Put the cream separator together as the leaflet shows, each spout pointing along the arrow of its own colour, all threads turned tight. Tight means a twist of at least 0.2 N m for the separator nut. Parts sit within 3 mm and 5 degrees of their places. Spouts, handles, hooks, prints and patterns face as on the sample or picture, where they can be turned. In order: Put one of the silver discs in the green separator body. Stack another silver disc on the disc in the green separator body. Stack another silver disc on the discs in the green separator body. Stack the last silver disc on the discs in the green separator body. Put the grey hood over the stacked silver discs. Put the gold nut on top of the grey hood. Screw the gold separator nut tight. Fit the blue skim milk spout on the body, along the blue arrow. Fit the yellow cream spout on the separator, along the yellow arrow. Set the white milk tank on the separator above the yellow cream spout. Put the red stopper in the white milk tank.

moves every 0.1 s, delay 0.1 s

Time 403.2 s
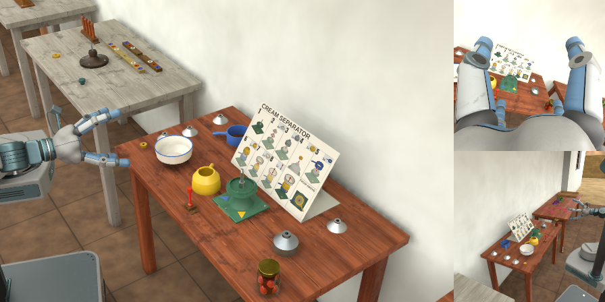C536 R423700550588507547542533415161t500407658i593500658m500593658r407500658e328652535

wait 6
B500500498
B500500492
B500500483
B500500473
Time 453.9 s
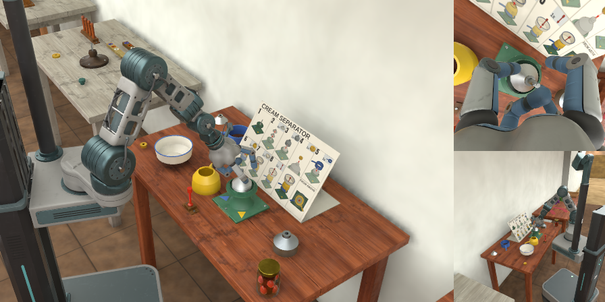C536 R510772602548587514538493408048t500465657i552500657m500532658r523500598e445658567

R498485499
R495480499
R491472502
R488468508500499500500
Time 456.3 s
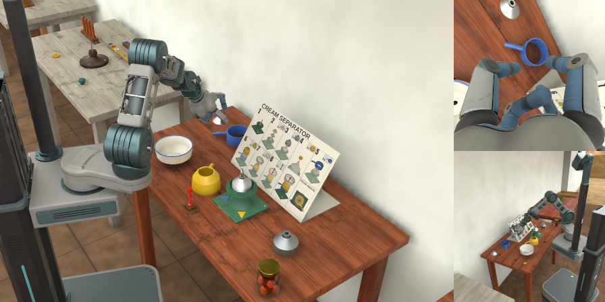C536 R487766682540582542575497434048t500465657i552500657m500532658r523500598e442665603

R497516540502492499500
R497516541502492499500
R498516541502493499500
R499516540503493500500e507524523
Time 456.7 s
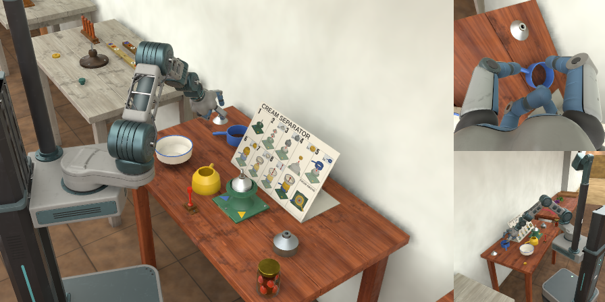C536 R485773700535580549582498443048t500465657i552500657m500532658r523500598e445673615

R500517539503493500500
R501517539502493500500
R501517540501495500500
R503517540501496500500
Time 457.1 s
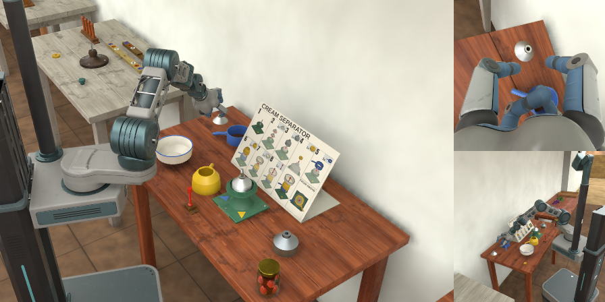C536 R485780717530579554588500452048t500465657i552500657m500532658r523500598e448684626

R506516536
R508514530501499499500
R507510521
R506506512501499500500
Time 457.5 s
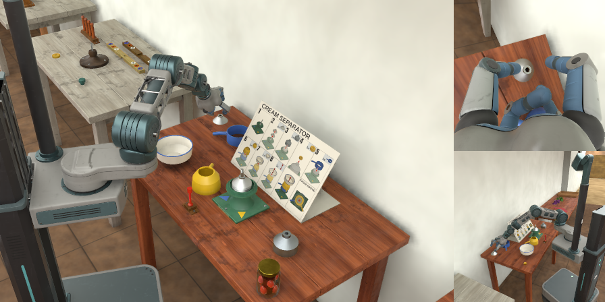C536 R487787732529578555589499454048t500465657i552500657m500532658r523500598e449694638

R505502505
R502500501501500500500
R499500500
hold
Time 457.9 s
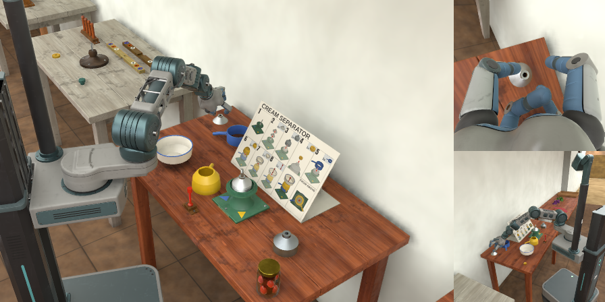C536 R488788734528578556589500455048t500465657i552500657m500532658r523500598e451697641

R501501500
R501504501
R501507502
R501511504
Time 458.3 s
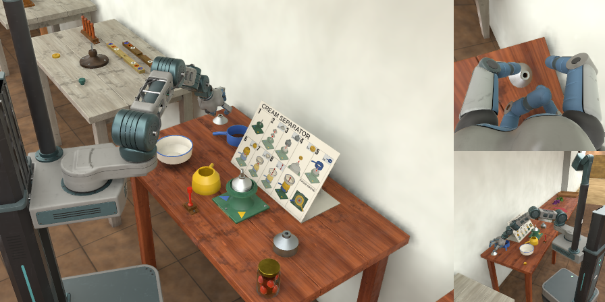C536 R488789735528578556589500455048t500465657i552500657m500532658r523500598e451698641

R502514505
R503515504
R502513504
R502509503
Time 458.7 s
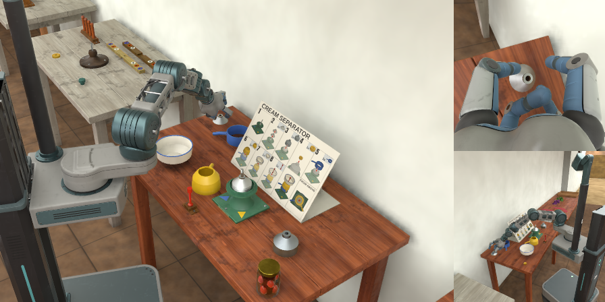C536 R489795736528578556589500455048t500465657i552500657m500532658r523500598e451702644

R500507502
hold
hold
hold
